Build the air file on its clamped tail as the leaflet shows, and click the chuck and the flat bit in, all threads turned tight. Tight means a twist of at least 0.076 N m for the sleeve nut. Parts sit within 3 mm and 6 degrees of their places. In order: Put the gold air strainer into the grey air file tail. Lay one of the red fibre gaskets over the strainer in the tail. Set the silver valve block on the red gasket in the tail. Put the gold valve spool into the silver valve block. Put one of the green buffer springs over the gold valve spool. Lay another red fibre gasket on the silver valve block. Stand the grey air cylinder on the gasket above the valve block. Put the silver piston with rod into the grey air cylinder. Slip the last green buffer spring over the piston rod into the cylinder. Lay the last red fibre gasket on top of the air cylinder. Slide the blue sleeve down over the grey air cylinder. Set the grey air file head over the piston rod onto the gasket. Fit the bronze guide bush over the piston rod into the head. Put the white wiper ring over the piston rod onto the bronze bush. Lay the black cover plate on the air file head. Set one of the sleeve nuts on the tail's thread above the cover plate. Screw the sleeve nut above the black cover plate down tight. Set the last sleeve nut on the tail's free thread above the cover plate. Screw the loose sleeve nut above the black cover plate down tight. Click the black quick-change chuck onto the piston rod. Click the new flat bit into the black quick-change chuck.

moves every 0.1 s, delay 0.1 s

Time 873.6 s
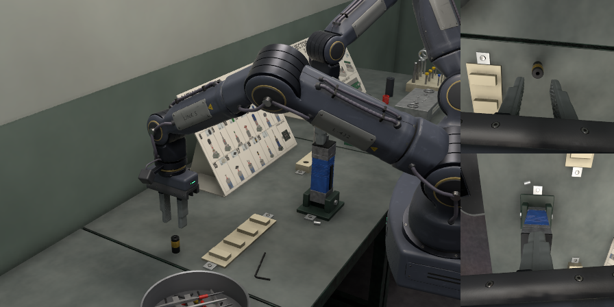C525 R550632560500600500410500544000e606532596 L463661518500600500417500556035e516565473

R500500500500509501500
R500500500500525501500
R500500500500536500500
R500500501500538500500
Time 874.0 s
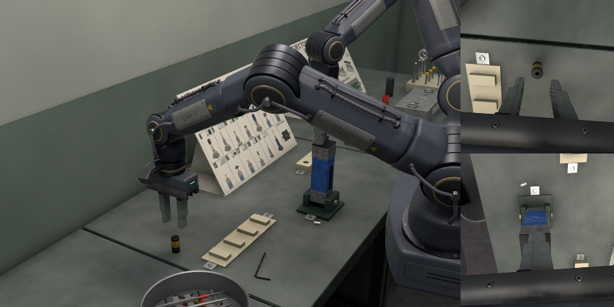C525 R549632561500600500419500558000e607532594 L463661518500600500417500556035e516565473

R500500501500539500500
R500500501500538500500
R500500501500529500500
R501500500500514500500
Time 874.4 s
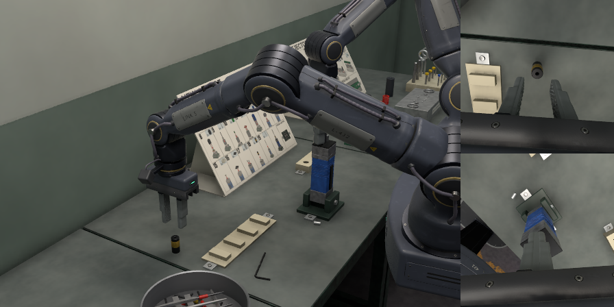C525 R549632561500600500464500593000e607530591 L463661518500600500417500556035e516565473

hold
hold
R501500500500500500514
hold
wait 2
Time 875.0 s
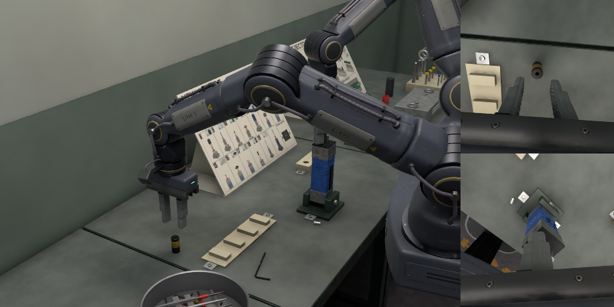C525 R549632561500600500476500597000e607529590 L463661518500600500417500556035e516565473

hold
R501500499
R501500499500496501500
R501500499500476501500e498504508
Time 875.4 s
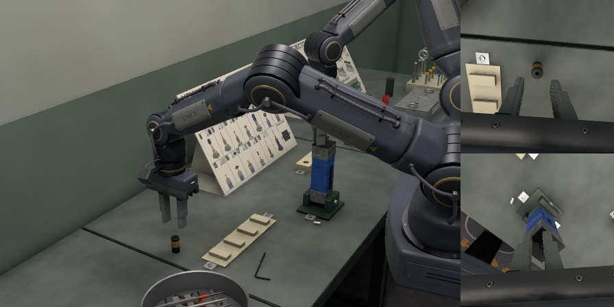C525 R549632561500600500476500597014e607529590 L463661518500600500417500556035e516565473

R502499498500454500500
R503499498500444500500
R502499498500447500486
R502500499500468500500
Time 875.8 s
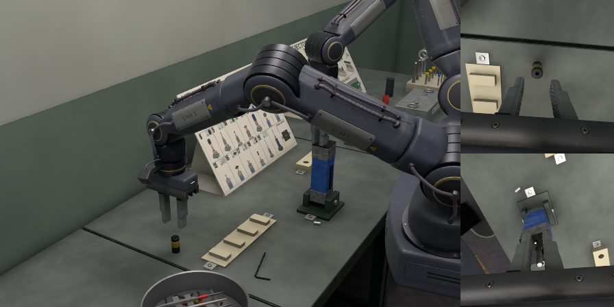C525 R549632561500600500426500568014e606531594 L463661518500600500417500556035e516565473

R501500499500489500500
hold
hold
hold
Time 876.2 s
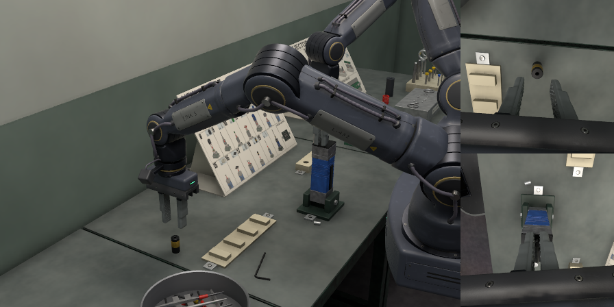C525 R550632560501600500410501543003e606532596 L463661518500600500417500556035e516565473

R498499501500503501500
R497499502500517501500
R497499502500531501500
R496499502501538501500
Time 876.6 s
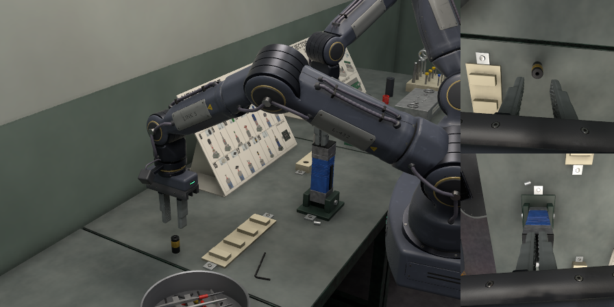C525 R550632560501600499415501552004e606532595 L463661518500600500417500556035e516565473

R496499502501539502500
R496499502501540502500
R497499502501538502500
R497499502500524501500
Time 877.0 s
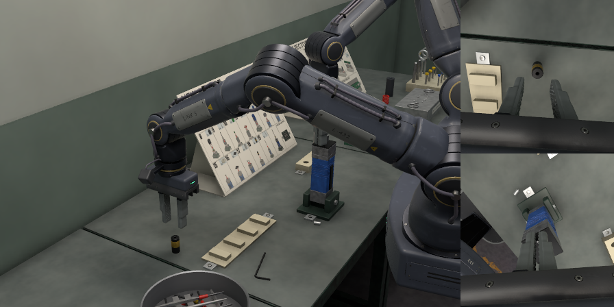C525 R550632561501600500456501590004e606530592 L463661518500600500417500556035e516565473

hold
hold
R498499501501501502510
hold
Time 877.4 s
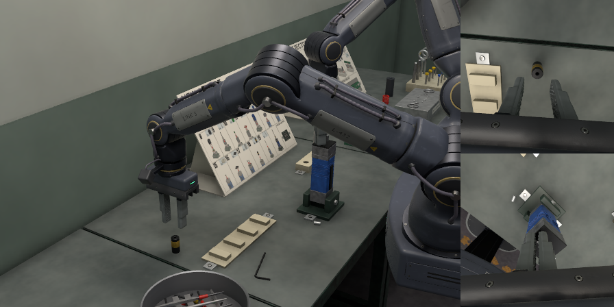C525 R550632561502600499475501597004e606529591 L463661518500600500417500556035e516565473

hold
hold
R500499500500497501500e499503504
R502499499500476500500
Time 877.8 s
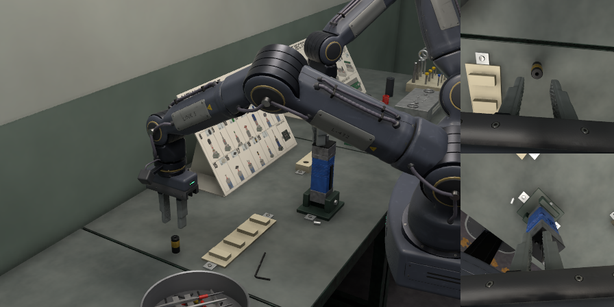C525 R549632561500600500475500597014e607529590 L463661518500600500417500556035e516565473

R503500498500455500500 L501499500
R502500497500444500500
R502499498500447500486
R502499499500468501500
